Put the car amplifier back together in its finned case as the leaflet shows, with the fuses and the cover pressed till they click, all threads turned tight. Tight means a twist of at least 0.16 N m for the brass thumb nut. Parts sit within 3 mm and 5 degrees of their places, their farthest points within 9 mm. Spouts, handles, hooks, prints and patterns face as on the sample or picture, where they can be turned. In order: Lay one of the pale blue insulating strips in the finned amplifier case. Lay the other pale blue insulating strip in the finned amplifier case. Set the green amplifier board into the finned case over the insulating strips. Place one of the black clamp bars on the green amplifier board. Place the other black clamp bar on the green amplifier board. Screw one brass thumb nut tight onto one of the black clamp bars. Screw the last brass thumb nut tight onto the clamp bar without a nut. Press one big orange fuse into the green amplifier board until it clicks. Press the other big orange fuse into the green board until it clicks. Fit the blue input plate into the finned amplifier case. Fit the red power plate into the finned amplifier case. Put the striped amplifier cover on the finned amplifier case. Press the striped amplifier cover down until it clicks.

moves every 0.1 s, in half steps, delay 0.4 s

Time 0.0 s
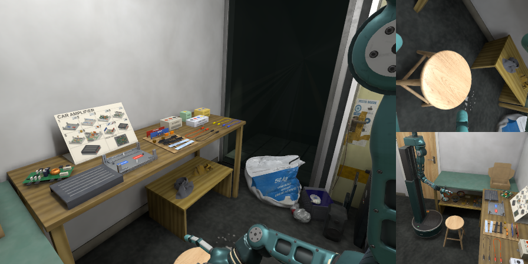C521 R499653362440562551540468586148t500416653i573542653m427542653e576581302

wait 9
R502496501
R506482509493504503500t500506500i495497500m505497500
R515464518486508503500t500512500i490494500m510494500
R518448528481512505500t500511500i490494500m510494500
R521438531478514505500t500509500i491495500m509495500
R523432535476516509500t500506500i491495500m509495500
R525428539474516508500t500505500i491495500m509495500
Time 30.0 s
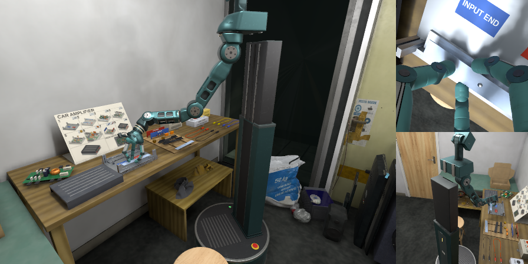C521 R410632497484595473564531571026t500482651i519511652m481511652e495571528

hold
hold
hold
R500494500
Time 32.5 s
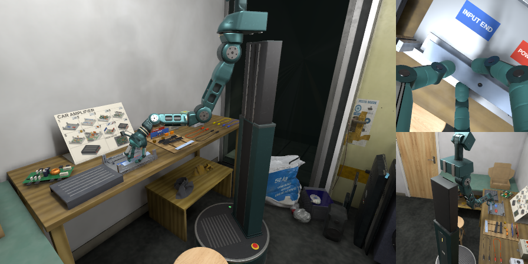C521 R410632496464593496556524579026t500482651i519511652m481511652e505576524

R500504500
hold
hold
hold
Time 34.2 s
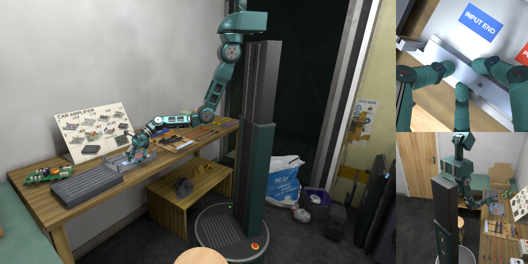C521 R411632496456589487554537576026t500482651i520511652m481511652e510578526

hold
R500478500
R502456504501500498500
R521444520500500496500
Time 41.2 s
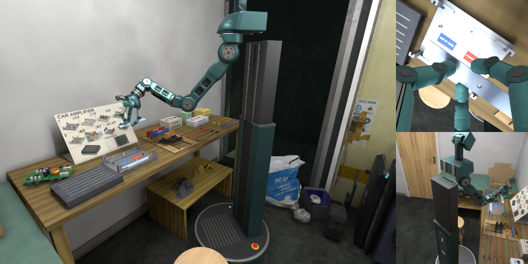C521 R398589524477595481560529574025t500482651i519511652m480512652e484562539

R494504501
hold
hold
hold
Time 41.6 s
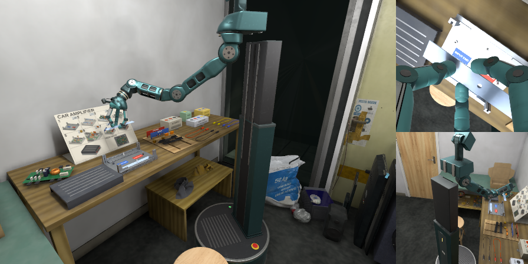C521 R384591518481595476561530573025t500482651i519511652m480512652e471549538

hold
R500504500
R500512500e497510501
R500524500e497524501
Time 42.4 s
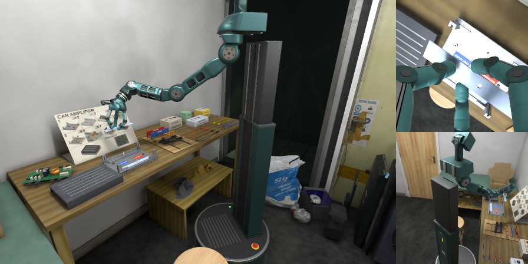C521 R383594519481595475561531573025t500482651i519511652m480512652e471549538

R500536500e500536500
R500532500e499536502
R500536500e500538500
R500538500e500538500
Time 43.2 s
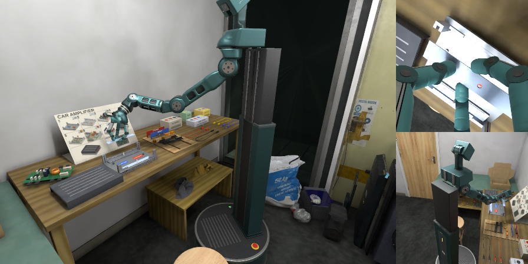C521 R383612519481595475561531573025t500482651i519511652m480512652e471566538

R500538500e500538500
R500536500e500538500
R500536500e500538500
R500530500e500538500
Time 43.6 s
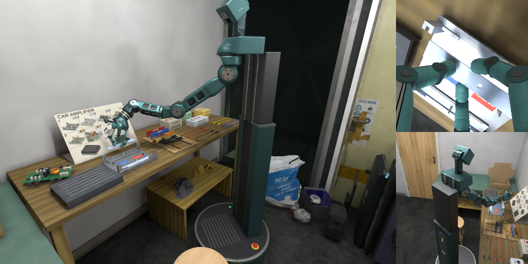C521 R383620519481595475561531573025t500482651i519511652m480512652e471574538

R502520501e497532501
R500508500e499516502
hold
hold
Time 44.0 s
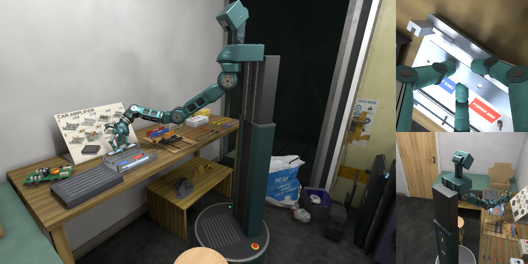C521 R383628519481595475561531573025t500482651i519511652m480512652e471582538

hold
hold
R502506501498502499500
R502508504496506500500
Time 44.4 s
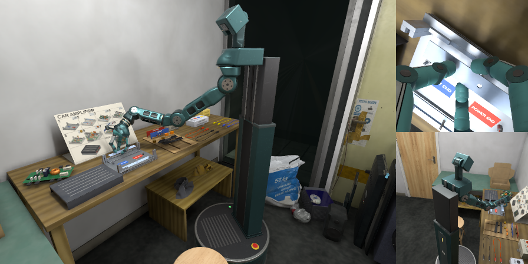C521 R383630519481595475561531573025t500482651i519511652m480512652e471587538

R502508504
R503506499
R502506497
R501504498
R500504500
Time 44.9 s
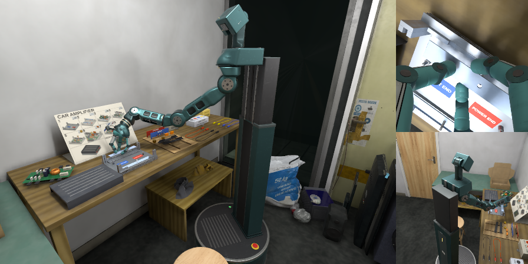C521 R383631519480595474562532571025t500482651i519511652m480512652e471587538

R500504500
hold
hold
R502502501499504502500
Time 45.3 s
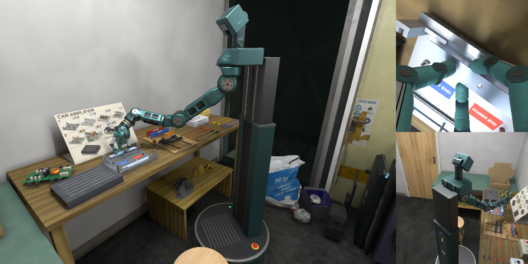C521 R384632519480595474563533571025t500482651i519511652m480512652e472588538

R501502503496510502500
R501502503490508508500
R502504504487502513500
R503504502489492510500
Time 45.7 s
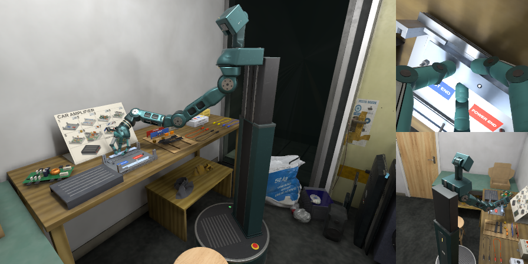C521 R384632519480595474563533571025t500482651i519511652m480512652e472588538

R503502499495486504500
R500500500500490500500t500498501i497498499m503498499
R500502500500496500500t500494501i502501500m499500500
Rt500491501i504502500m497502500
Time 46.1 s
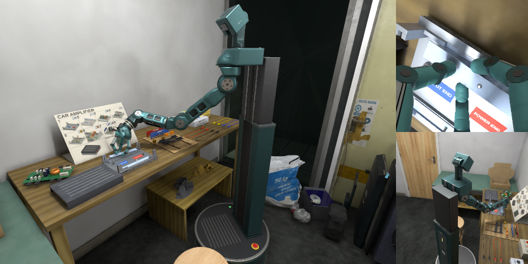C521 R384633519473591469564541566025t500482651i519511652m480512652e476593539

Rt500493501i504502500
Ri503502500
hold
hold
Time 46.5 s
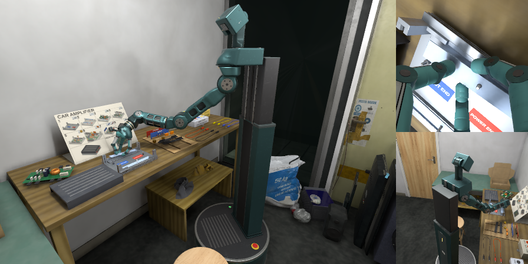C521 R384633519474590466558543569027t500480651i519511652m479512652e475591541

R501478498t500504500i497498500m504498500
R501452498502502501500t500505500
R498426496509506505500t500505500i496498500m504498500
R498414492515510509500t500501500i499499500m501499500
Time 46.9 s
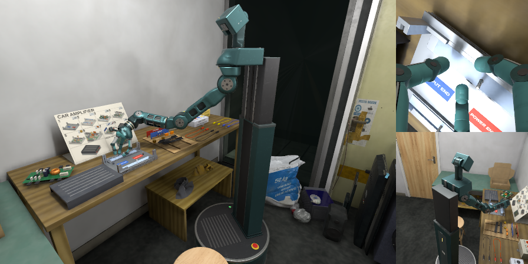C521 R384633519474590466558543569037t500473652i523513652m477513652e475591541

R497412486522514511500t500503499i496498499m505497499
R496416479528516512500t500501500i499499500m502499500
R492418471526516511500t500502499i498499499m502499499
R485420463521516508500t500504499i496497498m504498498
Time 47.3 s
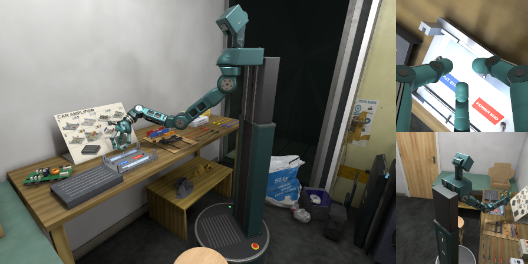C521 R384621519470591470559542569028t500479652i520511652m480511652e475592540

R474426447509514505500t500501500i499500500m501500500
R467434431494514501500t500502499i497498499m504498499
R462454416488514500500t500497501i502501502m497501502
R459472407487512502500
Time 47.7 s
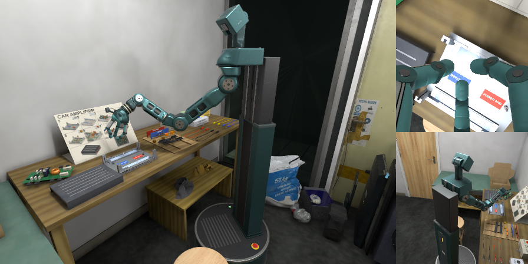C521 R382603514460591491564535569023t500480652i518510651m483510652e474591532

R456488403485512502500
R457496406482510503500
R458502411476508509500
R461504415470506514500
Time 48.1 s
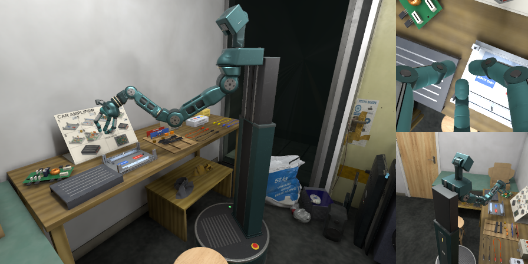C521 R375591498459591492570537560021t500481652i516509652m485509652e467581522

R462508416472506516500
R463510419477506514500
R470514435487504511500
R479516454493502507500
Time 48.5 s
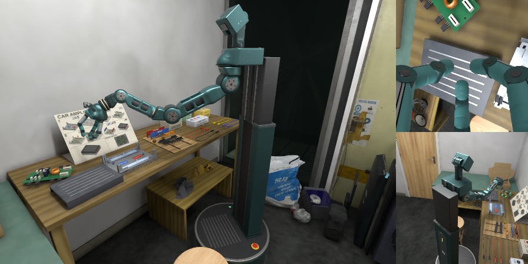C521 R366590478455587482573548549024t500479652i518510653m483510653e464573512

R490512478
R496504495
hold
hold
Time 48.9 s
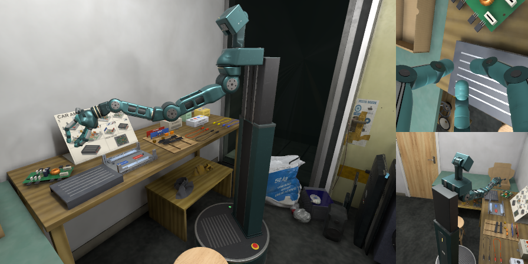C521 R359592461447580472570560539024t500479652i518510653m483510653e463568506

R501500503 B501500500
B510500497
B524500490
B538499483
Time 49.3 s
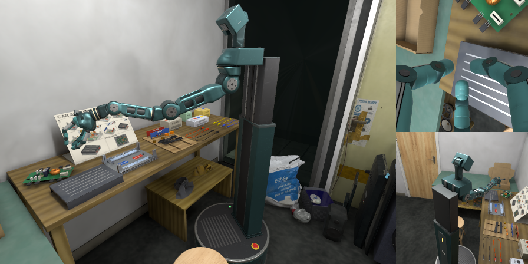C521 R358593460446579471569561538024t500479652i518510653m483510653e463565504

B545499480
B544499483
B533500488
B516500494
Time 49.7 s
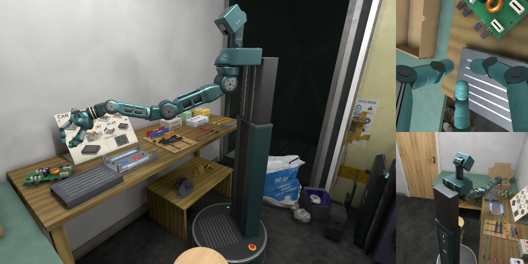C521 R351591462445579472569562537024t500479652i518510653m483510653e458566504

hold
R515488502499502502500
hold
hold
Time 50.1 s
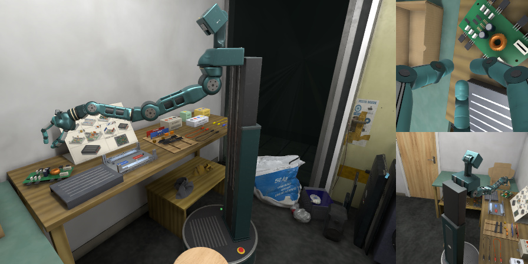C521 R329594467445580475572561534024t500479652i518510653m483510653e439566505

hold
hold
hold
hold
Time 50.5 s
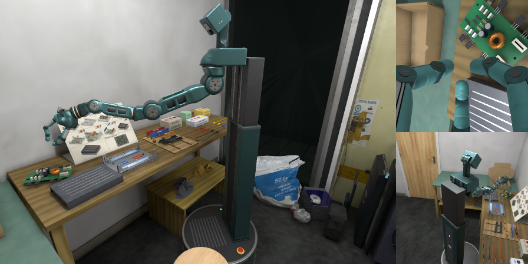C521 R332592468444579475572562533024t500479652i518510653m483510653e439566505

R500498500
hold
R498508499
R502518501e500520500
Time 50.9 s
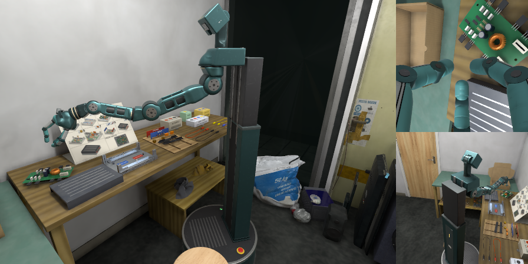C521 R331593467444579475572561533024t500479652i518510653m483510653e439566505

R502530501e500534500
R500542500e500542500
R498550499e500544500
R500552500e502546501
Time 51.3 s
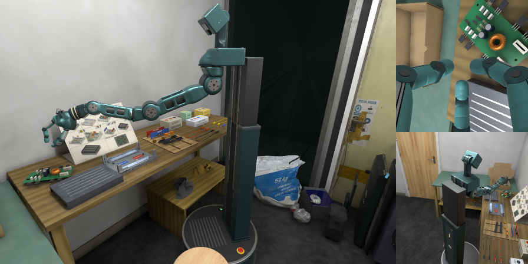C521 R331595467444579475572561533024t500479652i518510653m483510653e439567505

R500546500e500542500
R500538500e500540500
R500540500e500542500
R500544500e500544500
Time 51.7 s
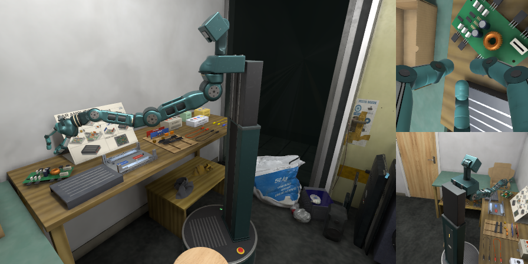C521 R331604467444579475572561533024t500479652i518510653m483510653e439575505

R500542500e500544500
R500542500e500544500
R500544500e500544500
R500542500e500544500
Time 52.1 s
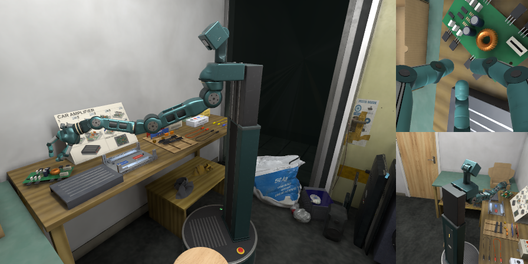C521 R331613467444579475572561533024t500479652i518510653m483510653e439584505

R500532500e500542500
R500520500e500530500
hold
hold
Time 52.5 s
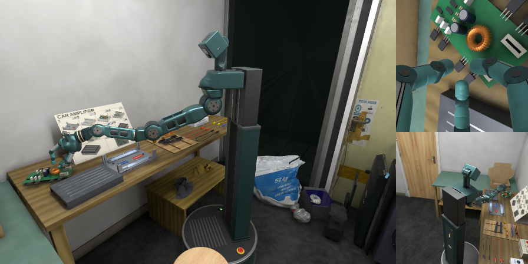C521 R331623467444579475572561533024t500479652i518510653m483510653e439594505

hold
hold
R500514504
R502526508
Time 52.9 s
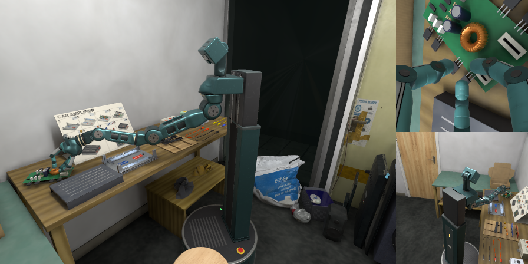C521 R331626467444579475572561533024t500479652i518510653m483510653e439600505

R501528506
R502524501
R500518500
R500516500t500502500i497498500m503498500
